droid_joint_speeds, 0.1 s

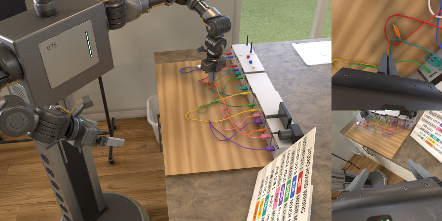R joints -50 131 42 129 -13 18 88, 433 -143 358, 4 75 -66, 100 -6 0, 110. L joints 84 85 -111 101 -69 -6 83, 306 605 84, -9 4 -100, 39 92 0, 3. Torso joints 916. Base. Camera 1078 -602 1028, -52 59 -62, 77 63 -6

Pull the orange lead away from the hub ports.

[0.00, 0.00, 0.00, 0.00, 0.00, 0.00, 0.00, 0.00, 0.00, 0.00, 0.00, 0.00, 0.00, 0.00, 0.00, 0.98, 0.000, 0.000, 0.000, 0.00]
